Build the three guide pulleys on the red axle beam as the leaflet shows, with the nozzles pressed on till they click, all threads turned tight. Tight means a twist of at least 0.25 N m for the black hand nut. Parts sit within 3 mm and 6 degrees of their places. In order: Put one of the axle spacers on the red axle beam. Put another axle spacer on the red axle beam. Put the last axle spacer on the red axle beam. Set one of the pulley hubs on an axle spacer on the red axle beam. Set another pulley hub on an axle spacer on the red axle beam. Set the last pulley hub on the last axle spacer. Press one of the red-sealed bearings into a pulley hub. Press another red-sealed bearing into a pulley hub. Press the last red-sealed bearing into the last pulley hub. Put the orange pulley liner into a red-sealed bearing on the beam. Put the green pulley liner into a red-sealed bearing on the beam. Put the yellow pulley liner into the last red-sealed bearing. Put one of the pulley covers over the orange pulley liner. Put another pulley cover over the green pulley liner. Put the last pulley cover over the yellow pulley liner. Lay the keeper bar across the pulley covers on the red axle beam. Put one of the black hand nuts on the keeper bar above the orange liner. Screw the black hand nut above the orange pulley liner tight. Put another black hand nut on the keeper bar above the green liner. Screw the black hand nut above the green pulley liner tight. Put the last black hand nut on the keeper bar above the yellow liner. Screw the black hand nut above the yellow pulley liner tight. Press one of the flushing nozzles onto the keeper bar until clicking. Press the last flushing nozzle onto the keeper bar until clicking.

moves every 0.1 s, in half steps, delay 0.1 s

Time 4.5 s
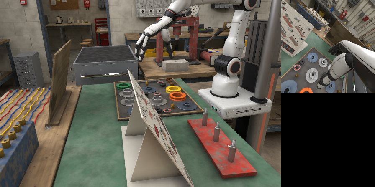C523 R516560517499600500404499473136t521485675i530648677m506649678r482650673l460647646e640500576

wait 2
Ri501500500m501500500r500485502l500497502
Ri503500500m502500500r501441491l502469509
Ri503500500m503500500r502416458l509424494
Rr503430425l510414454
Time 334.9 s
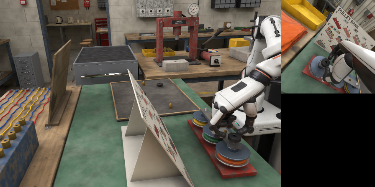C523 R571600398501600500401501487022t520534655i524594657m509562606r486557594l470556585e639528506

R518500457t504506499
R517500505
R509494548t500501500
R498494579
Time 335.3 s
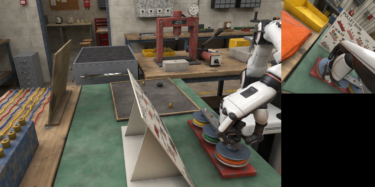C523 R574601392500600500401500487016t525540655i524594657m509562606r486557594l470556585e639533498

R488498580i500498499
R483500553t500499500i501495498
R482500503
R489500457
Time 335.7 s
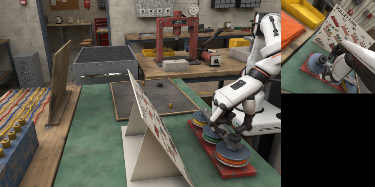C523 R571601404500600499401500487017t524539655i524594656m509562606r486557594l470556585e640526510

R503500430
R516498423
R519500449t503506498
R520500495t501503499
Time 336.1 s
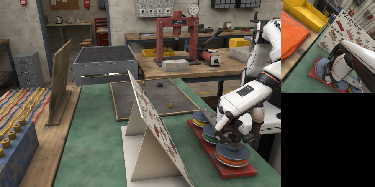C523 R572601391500600500401500487018t524538655i525594656m509562606r486557594l470556585e638532499

R511496543
R499494577
R488498580
R483500560
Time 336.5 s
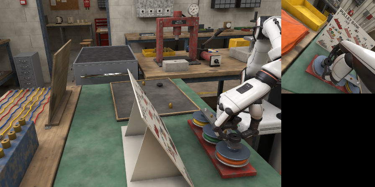C523 R573601400500600500401500487018t524540654i524597657m509562606r486557594l470556585e640528505

R484498512
R488498463
R501500432
R514500423
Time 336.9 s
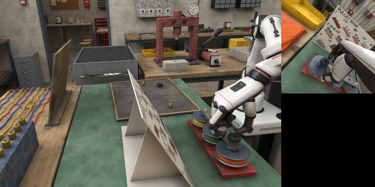C523 R570601399501600500401501487021t521536655i525594656m509562606r486557594l470556585e640527507

R518500445
R520500489
R512496537
R500496573
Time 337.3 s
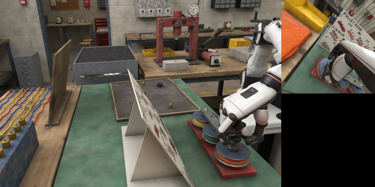C523 R574601392500600501401500487017t524539654i525594656m509562606r486557594l470556585e639533498

R488498578
R484500562
R484498520
R485498471
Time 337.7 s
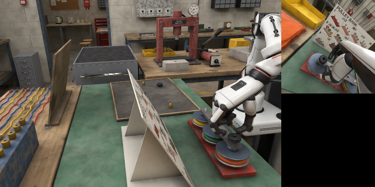C523 R571601405500600499401500487017t524540654i525594656m509562606r486557594l470556585e641525510

R498500435
R514500423
R518500438
R520502481t502505499
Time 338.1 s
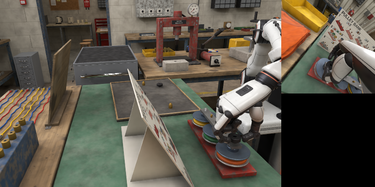C523 R572601392500600500401500487018t524538655i525594656m509562606r486557594l470556585e639532500

R515498529t500501500
R503494570
R490496578
R484498570t500499500
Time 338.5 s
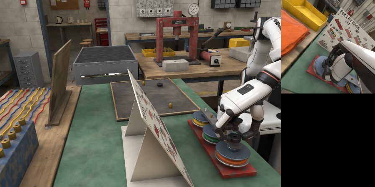C523 R573601399500600500401500487019t524540655i524598658m509562606r486557594l470556585e640529504

R484498527i500496499
R486498477i500499500
R497500439
R510500422i500501500
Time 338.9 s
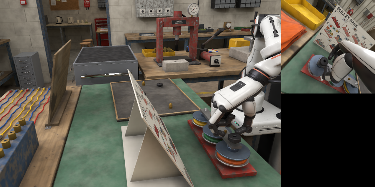C523 R570601401500600500401500487019t522537655i525593656m509562606r486557594l470556585e640526508

R516500436t503505499
R520502473t502506499
R517498521t500501500
R507494564
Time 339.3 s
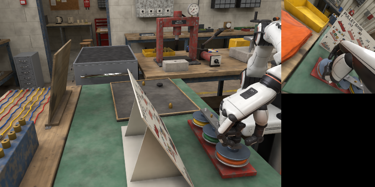C523 R574602391500600501401500487016t524540654i525594656m509562606r486557594l470556585e639534497

R492496579
R484500572i500495499
R484498548i500495499
R492498523i500499500
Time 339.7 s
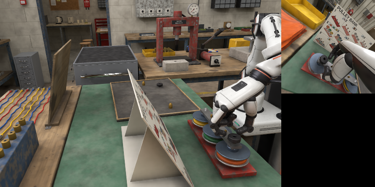C523 R572601405500600499401500487017t524539655i524594657m509562606r486557594l470556585e641525510

hold
hold
hold
R496498478
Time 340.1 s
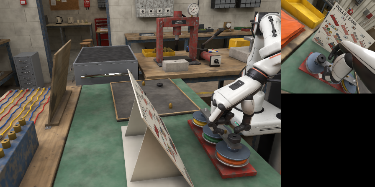C523 R571601406500600500401500487017t524539655i524594657m509562606r486557594l470556585e641524512

R493498450
R501500430
R513500425
R517500447t504506499
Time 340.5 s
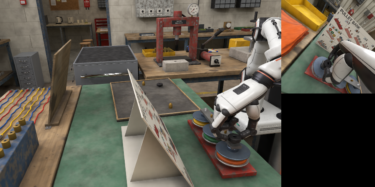C523 R571601395500600500401500487022t522535656i524594657m509562606r486557594l470556585e639530503

R520500487t502504499
R512494539t501501500
R502494573
R488496580t499499500
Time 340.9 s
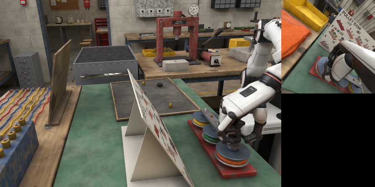C523 R574601395500600500401500487018t525540655i524597658m509562606r486557594l470556585e640531501

R482500563
R482500518i500497499
R485500471
R500500434i499500500
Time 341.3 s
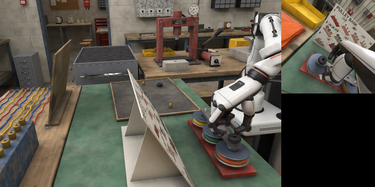C523 R570601403500600499401500487017t524539654i524594657m509562606r486557594l470556585e641525510

R514500421i500501500
R518500443t505506499
R520500481
R513496533t501501500
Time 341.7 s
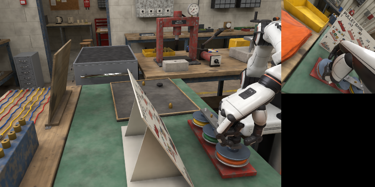C523 R573602390500600501401500487018t524539654i524594657m509562606r486557594l470556585e638534498

R503494570i500499500
R490496578t499500500
R483500568
R483498524i500496499
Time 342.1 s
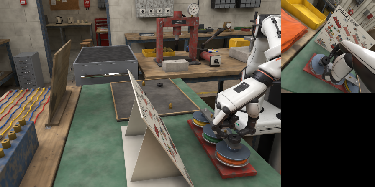C523 R572602403500600500401500487017t524540655i524595657m509562606r486557594l470556585e641527508

R485498479i500499499
R497500437
R510500420i500501500
R518500437t505505499
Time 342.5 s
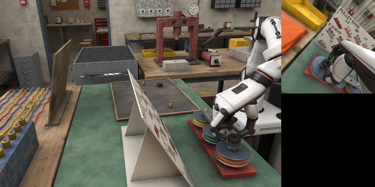C523 R571601396501600500401501487022t520534656i524593656m509562606r486557594l470556585e639529504

R520502473t504506499
R515496527t501501500
R507494564
R492496579t499499500
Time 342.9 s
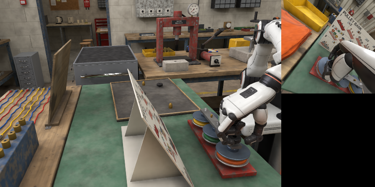C523 R574602394500600500401500487018t525540655i524596657m509562606r486557594l470556585e639532500

R483500574i500495499
R483498531i500495499
R483498485i500499500
R496502443
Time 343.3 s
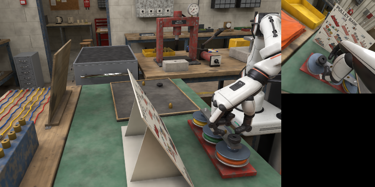C523 R571601404500600499401500487017t524539654i524594657m509562606r486557594l470556585e641525510

R507500423
R517500434
R520500466t503506499
R518496518t501502500
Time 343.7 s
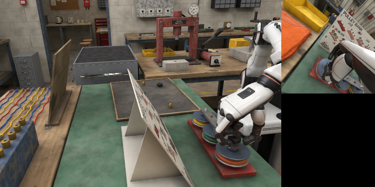C523 R573602390500600501401500487017t524539655i524594657m509562606r486557594l470556585e639534497

R508496559
R494496579t499499500
R484500577
R483500539i500495498
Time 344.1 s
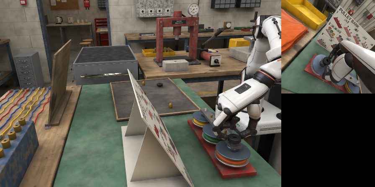C523 R573602402500600500401500487018t524540655i524596657m509562606r486557594l470556585e641527506

R483498493
R494500448i500499500
R507500423
R518500428i500501500
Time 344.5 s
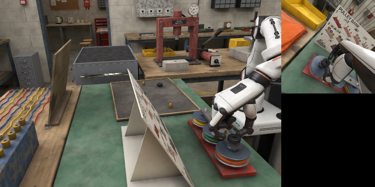C523 R571602398501600500401501487022t520534655i524594656m509562606r486557594l470556585e639528506

R520500458t504506499
R518498509t501502500
R509496555
R495494577
